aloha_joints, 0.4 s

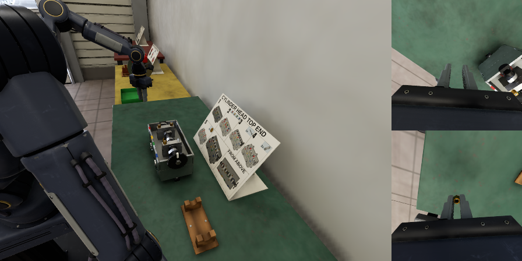R joints 17 27 -41 115 12 28 11, 279 -477 76, 0 0 -100, 96 27 0, 12. L joints 26 28 29 96 -37 64 -132, 473 279 207, 0 0 -100, 49 -87 0, 23. Torso joints 578. Base. Camera 297 -611 629, 41 71 -58, 88 -47 5
[0.450, 0.488, 0.505, 1.680, -0.653, 1.118, -2.301, 0.21, 0.299, 0.475, -0.720, 2.008, 0.217, 0.482, 0.198, 0.11, 0.578, 0.000, 0.000, 0.000]

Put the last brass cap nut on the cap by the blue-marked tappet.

[0.451, 0.487, 0.506, 1.680, -0.652, 1.119, -2.302, 0.21, -0.079, 0.428, -0.810, 2.080, 0.059, 0.532, 0.290, 0.00, 0.577, 0.000, 0.000, 0.000]
